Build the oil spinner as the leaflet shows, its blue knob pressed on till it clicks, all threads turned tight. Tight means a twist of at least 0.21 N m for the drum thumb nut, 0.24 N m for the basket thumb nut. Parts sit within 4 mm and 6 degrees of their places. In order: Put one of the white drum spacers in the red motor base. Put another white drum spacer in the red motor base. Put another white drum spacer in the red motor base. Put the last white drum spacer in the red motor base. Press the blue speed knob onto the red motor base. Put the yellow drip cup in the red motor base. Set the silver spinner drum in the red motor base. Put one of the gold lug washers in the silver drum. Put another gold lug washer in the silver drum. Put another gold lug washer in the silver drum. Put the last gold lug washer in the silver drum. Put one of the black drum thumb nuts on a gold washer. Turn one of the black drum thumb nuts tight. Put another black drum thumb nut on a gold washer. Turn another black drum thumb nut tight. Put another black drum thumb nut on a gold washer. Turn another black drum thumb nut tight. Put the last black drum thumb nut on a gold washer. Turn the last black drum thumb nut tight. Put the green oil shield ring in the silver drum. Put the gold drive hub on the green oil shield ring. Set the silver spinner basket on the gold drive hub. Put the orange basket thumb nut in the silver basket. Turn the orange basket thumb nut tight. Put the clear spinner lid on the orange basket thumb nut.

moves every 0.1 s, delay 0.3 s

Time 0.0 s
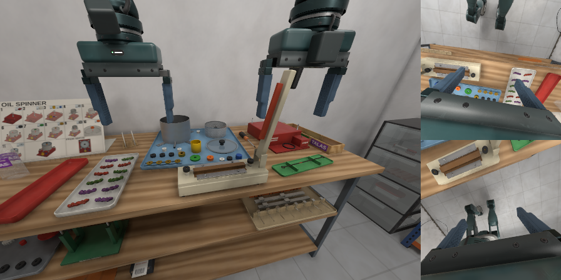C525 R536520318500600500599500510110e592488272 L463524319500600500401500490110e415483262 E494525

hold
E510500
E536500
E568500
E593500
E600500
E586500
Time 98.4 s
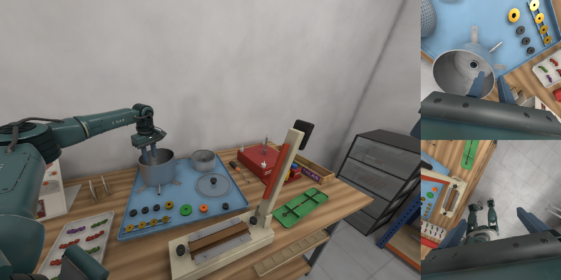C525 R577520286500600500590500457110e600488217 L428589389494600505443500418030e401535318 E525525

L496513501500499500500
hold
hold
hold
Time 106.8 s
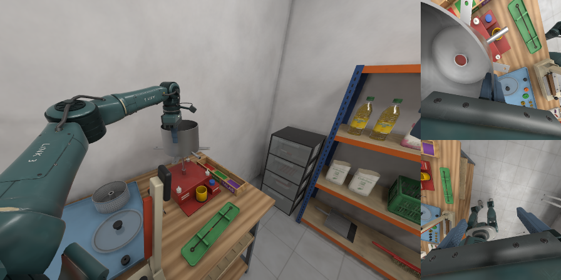C525 R577520286500600500590500457110e600488217 L460570393501600499495499400002e424526328 E525525

hold
hold
hold
hold
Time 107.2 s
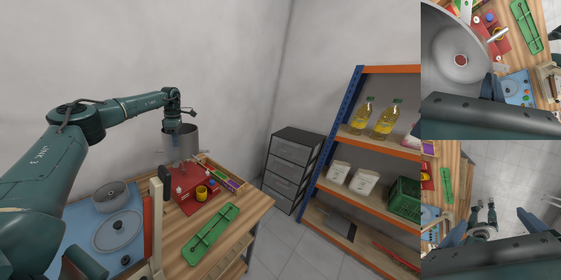C525 R577520286500600500590500457110e600488217 L461575393501600499497499400002e423528328 E525525

hold
L499497500
hold
hold
hold
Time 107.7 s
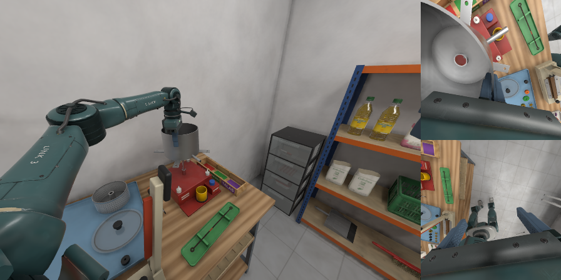C525 R577520286500600500590500457110e600488217 L461575393501600499497499400002e423528328 E525525

L500511501503500500500
L499526502
L499533501
L500531501502500500500
L500528500
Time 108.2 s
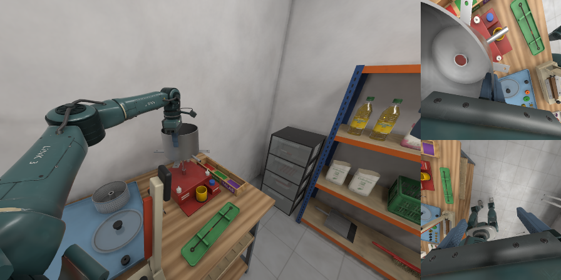C525 R577520286500600500590500457110e600488217 L460577393501600500497500400002e422529328 E525525

L500522500
L500512500
hold
hold
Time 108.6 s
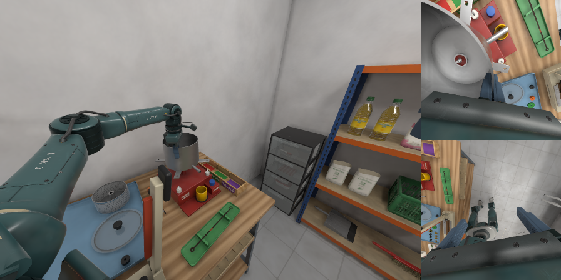C525 R577520286500600500590500457110e600488217 L460593393501600501497501400002e420536329 E525525

hold
hold
L501506501
L501514502
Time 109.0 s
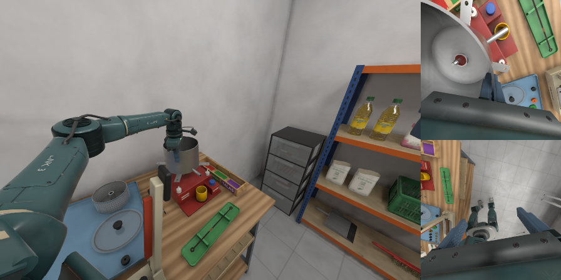C525 R577520286500600500590500457110e600488217 L460595393501600501497501400002e420536329 E525525

L501516501
L501512501
L500508500
L500506500
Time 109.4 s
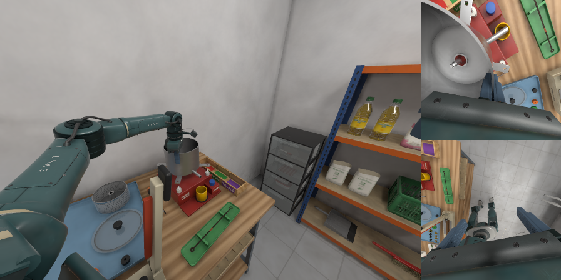C525 R577520286500600500590500457110e600488217 L460600393501600500497500400002e421538329 E525525

L500505501
L500504501
L500502500
L500499500
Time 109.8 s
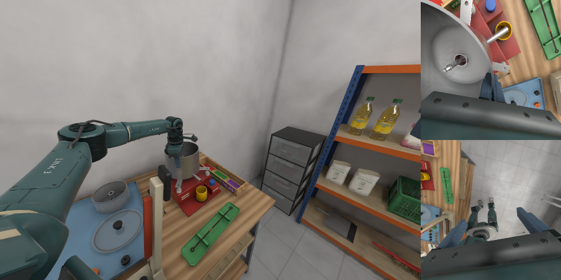C525 R577520286500600500590500457110e601488217 L461605393501600500497501400002e421540330 E525525

hold
hold
L500501500
L500504500
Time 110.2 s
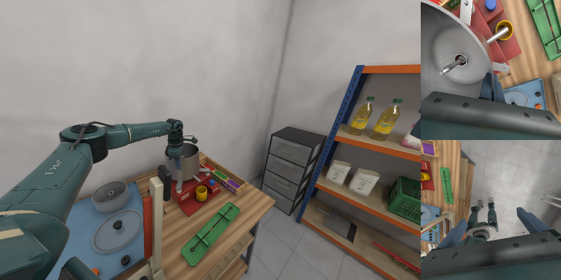C525 R577520286500600500590500457110e600488217 L460606393501600501497501400002e421541330 E525525

L500506500
L500507501501500500528
L501504501
hold
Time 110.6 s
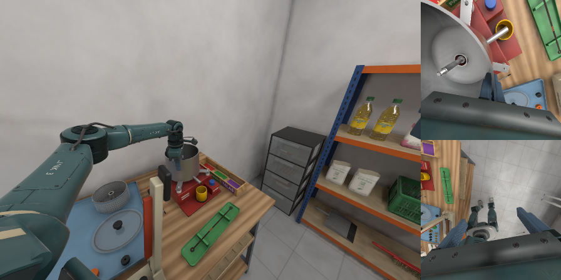C525 R577520286500600500590500457110e600488217 L460608393501600500497500400002e421541330 E525525

hold
L499501500500500500500
L499501500
L499498500
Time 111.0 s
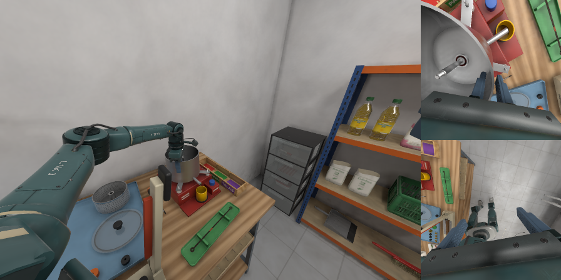C525 R577520286500600500590500457110e600488218 L461610394501600501497501400030e421542330 E525525

L500487500
L500475500e499487498
L500466500e500482498
L500463499500500500514
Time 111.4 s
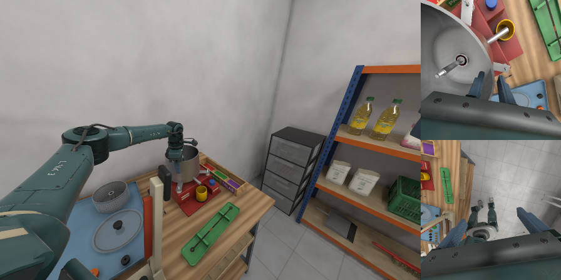C525 R577520286500600500590500457110e600488217 L460609394501600501497501400030e421542330 E525525

L500468500499501500500
L500478500499501501500
L501489500
L500497500
